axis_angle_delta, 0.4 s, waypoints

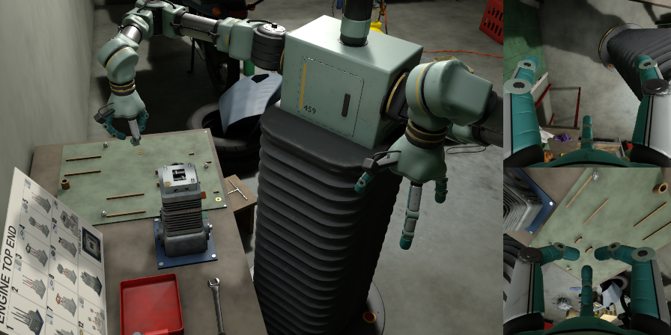R 366 -426 198, 0 0 -100, -37 -93 0, 25, tips 0 -21 133, 18 10 133, -18 10 132. L 338 301 387, 0 0 -100, 0 -100 0, 142, tips 0 82 147, 71 -41 147, -71 -41 147. Base. Camera 993 471 971, -61 -47 -63, -63 77 3

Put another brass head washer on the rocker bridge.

right position: -8.4 -10.9 -7.9; rotation: -0.01 0.01 -1.00 18.6; thumb: 0.0 0.0 0.0; index: 0.0 0.0 0.0; middle: 0.0 0.0 0.0
left position: 0.0 0.0 0.0
base: 0.0 0.0 0.0
